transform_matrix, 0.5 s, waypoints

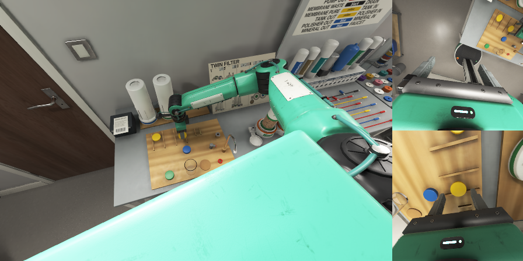R 549 -147 68, -1 -1 -100, 98 -21 0, 64. L 403 299 548, 0 0 -100, 0 -100 0, 110. Base. Head -25 57. Camera 119 -29 749, 49 -24 -84, -43 -90 0
right matrix: 0.206 0.979 -0.007 0.549 0.979 -0.206 -0.010 -0.147 -0.012 -0.005 -1.000 0.068; gripper: 0.064
left matrix: 1.000 0.001 -0.001 0.403 0.001 -1.000 -0.001 0.299 -0.001 0.001 -1.000 0.548; gripper: 0.110
base: 0.000 0.000 0.000
head: -0.444 0.989

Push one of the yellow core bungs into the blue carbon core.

right matrix: 0.206 0.979 -0.007 0.550 0.978 -0.206 -0.011 -0.149 -0.012 -0.004 -1.000 0.032
left matrix: 1.000 0.001 -0.002 0.403 0.001 -1.000 -0.001 0.299 -0.002 0.001 -1.000 0.548
head: -0.443 0.988
